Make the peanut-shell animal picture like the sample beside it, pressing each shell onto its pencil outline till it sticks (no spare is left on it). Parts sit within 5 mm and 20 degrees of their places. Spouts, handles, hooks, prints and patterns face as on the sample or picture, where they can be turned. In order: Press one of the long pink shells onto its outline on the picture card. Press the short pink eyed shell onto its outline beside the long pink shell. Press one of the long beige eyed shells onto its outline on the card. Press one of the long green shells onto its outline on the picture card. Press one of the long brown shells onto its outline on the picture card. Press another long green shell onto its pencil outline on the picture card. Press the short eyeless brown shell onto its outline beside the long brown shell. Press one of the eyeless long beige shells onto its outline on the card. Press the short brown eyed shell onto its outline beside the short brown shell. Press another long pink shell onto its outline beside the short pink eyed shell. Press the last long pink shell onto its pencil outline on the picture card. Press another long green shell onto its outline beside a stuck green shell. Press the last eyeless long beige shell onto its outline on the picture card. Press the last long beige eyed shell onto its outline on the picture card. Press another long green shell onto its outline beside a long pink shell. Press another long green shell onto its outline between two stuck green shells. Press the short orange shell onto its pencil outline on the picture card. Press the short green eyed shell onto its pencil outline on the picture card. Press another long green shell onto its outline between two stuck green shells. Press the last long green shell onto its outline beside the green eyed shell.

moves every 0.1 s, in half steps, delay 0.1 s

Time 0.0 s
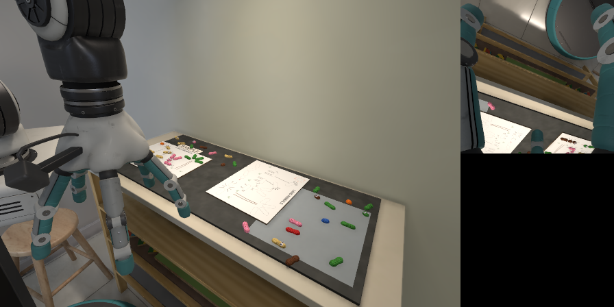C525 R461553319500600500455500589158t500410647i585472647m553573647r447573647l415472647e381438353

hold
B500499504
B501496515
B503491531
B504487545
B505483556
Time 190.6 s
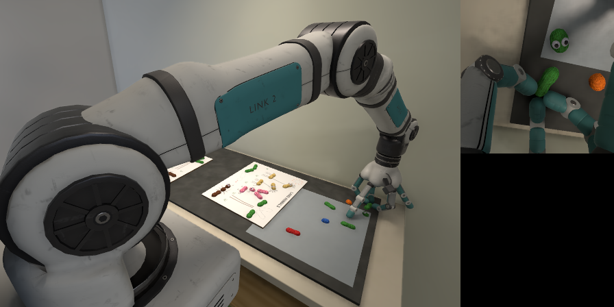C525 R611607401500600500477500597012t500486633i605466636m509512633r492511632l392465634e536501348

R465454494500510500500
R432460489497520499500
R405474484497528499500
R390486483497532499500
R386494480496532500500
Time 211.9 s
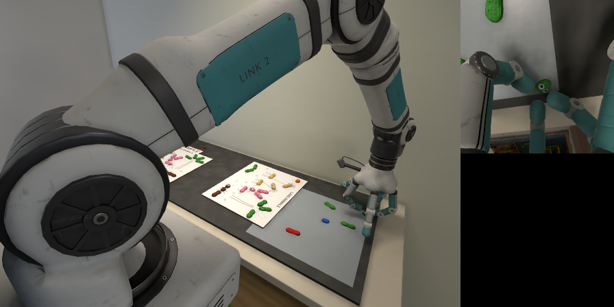C525 R600605390500600500599500483021t500482632i611464631m511515633r490515633l391465633e531484342

R510506492500506500500
R508508493502506499500
R503510494502504499500
R502510495500502500500
R501510497
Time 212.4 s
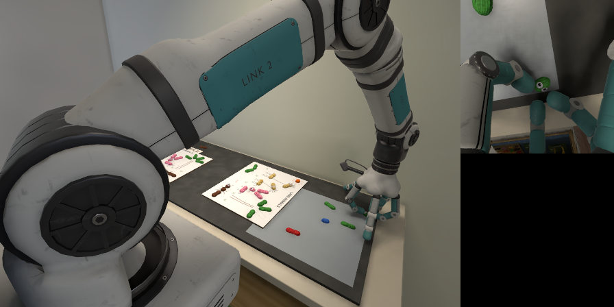C525 R602607388500600500598500479021t500482632i611464631m511515633r490515633l391465633e533486342

R500506500
R497502499
hold
hold
Rm499500499
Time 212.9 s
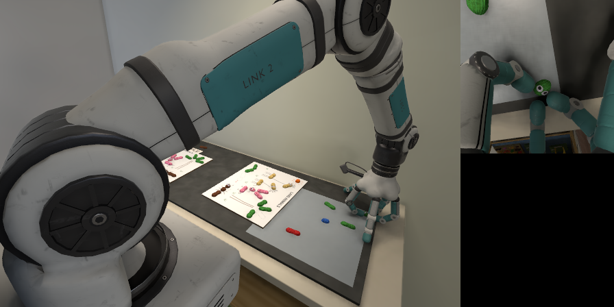C525 R602609388500600500598500479020t500482632i611464631m511515633r490515633l391465633e533487342

Rt500501500m498498499r501498499l496498496
Rt500505501m497496500r503496500
Rt500505500
Rt500501500m500499500r500499500
Rt500501499i499500500m499498499r501498499l499500499
Rt500502498i498501501m498497498l500501500
Ri498501502l501501501
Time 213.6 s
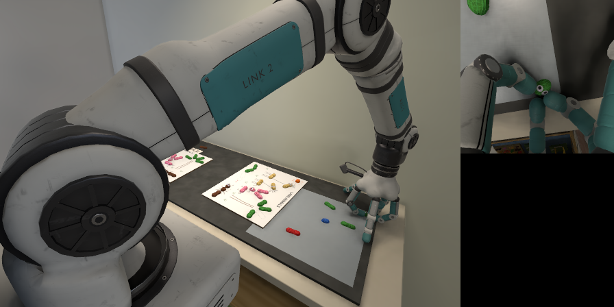C525 R602609388500600500598500479014t500485633i610464632m509512633r492511632l391464632e533487342

hold
hold
R499490498i499500500m499497499l500499500
R497480499
R490466503500494500500
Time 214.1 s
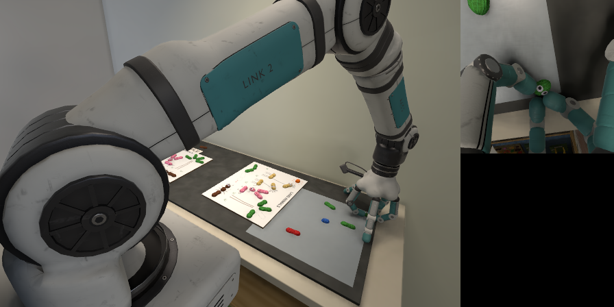C525 R602608388500600500598500479013t500485633i607465634m508512633r492510632l393465635e532486342

R478456510500482500500i497501502m499497498l499500499
R459460520500466500500
R440474528501452502500
R430486534499444503500
R425494534499440503500
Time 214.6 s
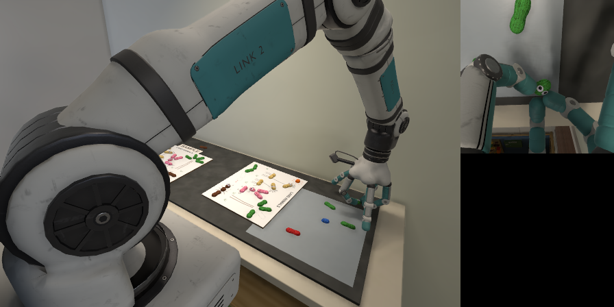C525 R592599394499600500600501508012t500485633i604466636m508512633r492510632l395466636e525477344

R425498534499440503500
R427498533499440503500
R428498535499440503500
R428498535499440503500
R428498535499440503500
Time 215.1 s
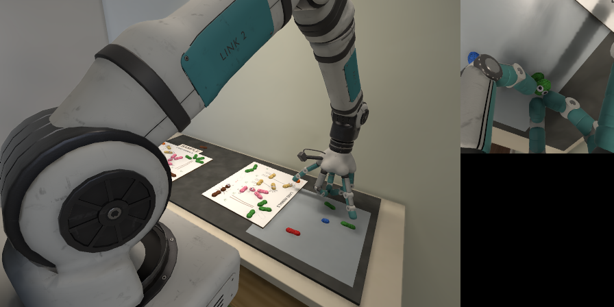C525 R572599403498600498580503560012t500485633i604466636m508512633r492510632l395466636e516473349

R427498533499440503500
R427498533498442501500
R427498533498442501500
R427498533498440501500
R427498533498440501500
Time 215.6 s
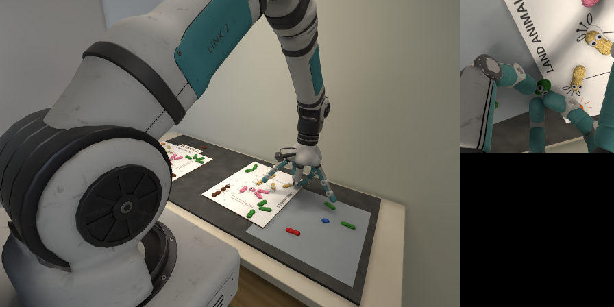C525 R552599413499600495535505593012t500485633i604466636m508512633r492510632l395466636e506470354

R427498533498440501500
R428498535498442501500
R428498535498442501500
R427498533498440501500
R427498533498440501500
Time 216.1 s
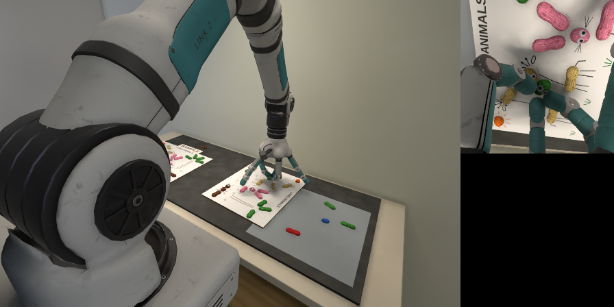C525 R533599423502600493480507598012t500485633i604466636m508512633r492510632l395466636e496469359

R429500532498442501500
R430506531497442499500
R434512529499446498500
R451518522500460500500
R470520512500476500500
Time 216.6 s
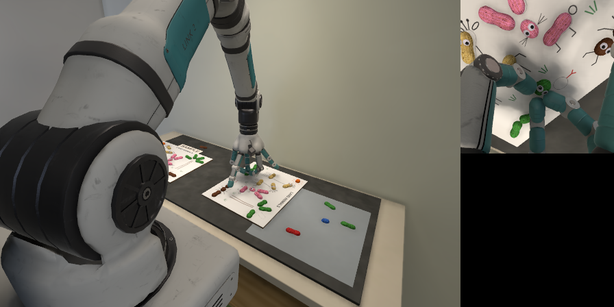C525 R514601432507600493433510574012t500485633i604466636m508512633r492510632l395466636e487471365

R489512504500488500500
R497502499
hold
hold
hold
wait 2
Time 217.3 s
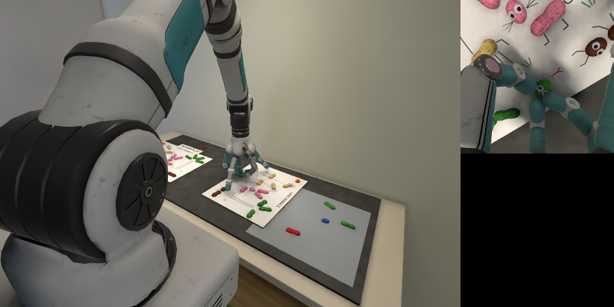C525 R511604434507600493428510568012t500485633i604466636m508512633r492510632l395466636e486472366

R503496496
hold
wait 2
R497506499500504500500
R495512498500506500500
R495512498
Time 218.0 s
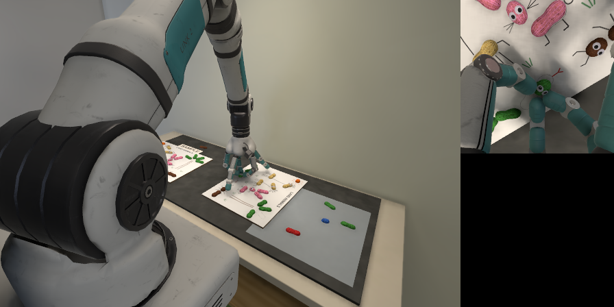C525 R511605434507600493429510570012t500485633i604466636m508512633r492510632l395466636e486473366

R497508499
R499504498
R501502497
hold
hold
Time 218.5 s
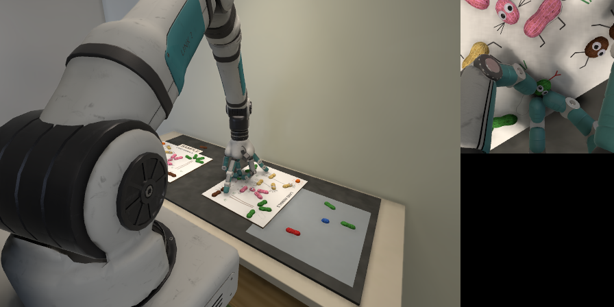C525 R511607434507600493429510570012t500485633i604466636m508512633r492510632l395466636e486474367

hold
Rt500501500m500498499l499500499
Rt500499500m500499500l499500500
Rm500501500r500501500
Rm501501500r499501500
Rt500498500i502499499m502503500r498503500l497499498
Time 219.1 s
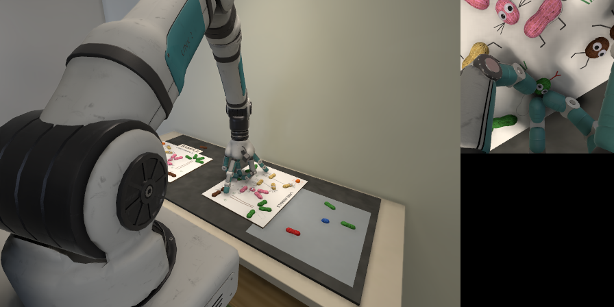C525 R511607434507600493429510570013t500484633i604466636m508512633r492511632l395466636e486474367

Rt500498500i505498496r497503501l495498496
Ri506498495r498503501l494498495
Ri506498495l495498496
R501496497i504499497m501500499
R501494497
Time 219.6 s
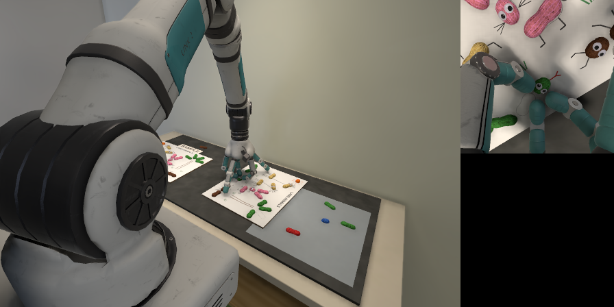C525 R511607434507600493429510570019t500482633i611464631m510515633r490514633l389464631e486474367

R501492497
R499488498i500500499l498499498
R499486494499500498500l497499497
R500486487497500495500i501500499
R502490483494500494500i504499496
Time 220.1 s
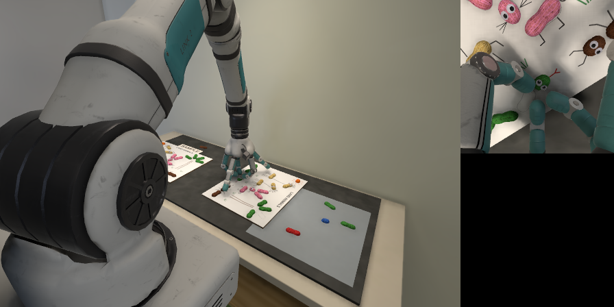C525 R511605433508599492430511570019t500482633i609464632m511514632r490514633l389464631e486472366

R502494483i504499496
R500498487
R500498491
Ri502499498
hold
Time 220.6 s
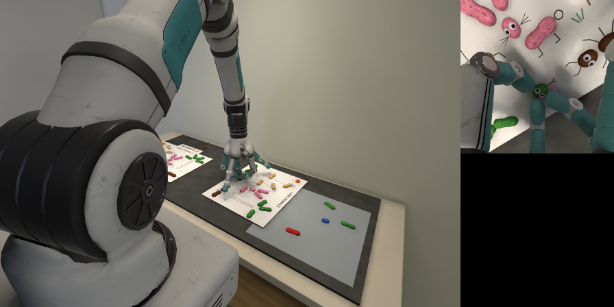C525 R511604430510599490430514570019t500482633i610464632m511514632r490514633l389464631e485471365

hold
R506500494i504499496
R510502492
R510504492
R506506494
R504506495
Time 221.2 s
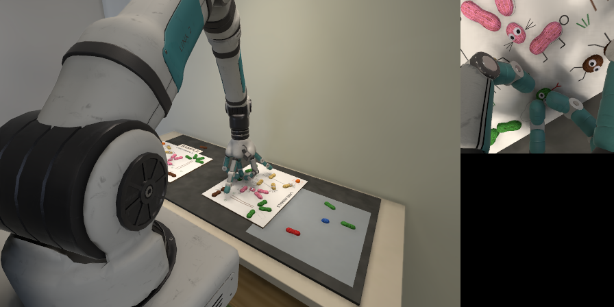C525 R512605429510599490430514570019t500482633i610464631m511514632r490514633l389464631e486471365

R503506496
R500508496
R500508496m500501501r499501501
hold
Rm500502503
Rr498503503
Rm500503503
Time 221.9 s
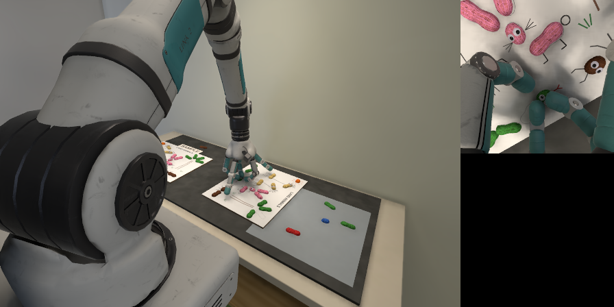C525 R512606429510599491430514570018t500482633i610464631m510513631r490513631l389464631e486472366

hold
R503498496m500504504r498503504
R503488494500502500500r498504504
R514476488500508500500
R527468478500518500500m501501501r500501501
R550472459503536501500m501499499r501499499
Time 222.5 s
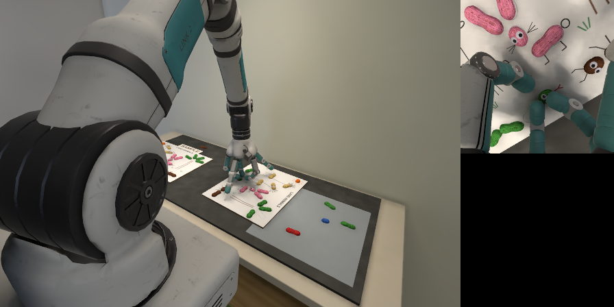C525 R514602428509599490433514573023t500482633i610464631m510517635r488517635l389464631e487469363

R574480444504552503500m500498498r501498498
R587490434504560503500r501498498
R589496433504562503500m500499499
R588498431505562502500
R590498430504562500500
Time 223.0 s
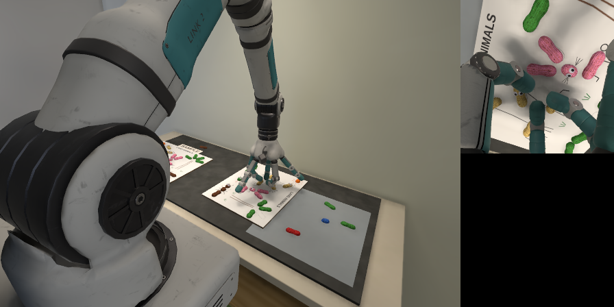C525 R535599412502600491477510597020t500482633i610464631m511515633r489515633l389464631e499465353

R591498432504562500500
R589498433504562500500
R588498431505562497500
R588498431505560497500
R588500431504560498500
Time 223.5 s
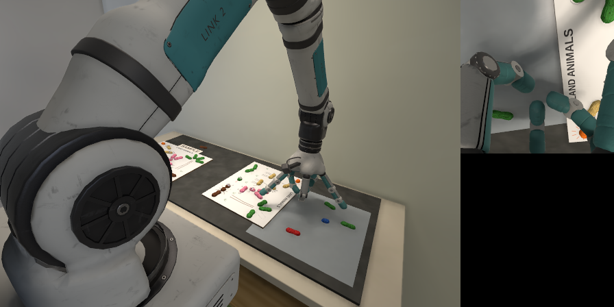C525 R559599394498600495534505594020t500482633i610464631m511515633r489515633l389464631e511464343

R589502433504562498500
R587506434503560496500
R580512438503556496500
R556522453503542496500
R535524472503526496500
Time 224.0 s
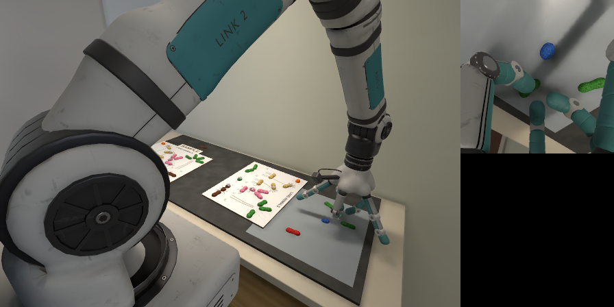C525 R581602377499600500578501562020t500482633i610464631m511515633r489515633l389464631e522468336

R516516487501512497500
hold
hold
hold
hold
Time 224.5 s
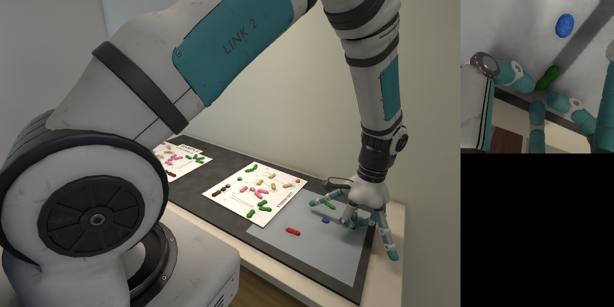C525 R585605375500600500583500556020t500482633i610464631m511515633r489515633l389464631e524470335

R497498499
R496498500
hold
hold
hold
R503502501
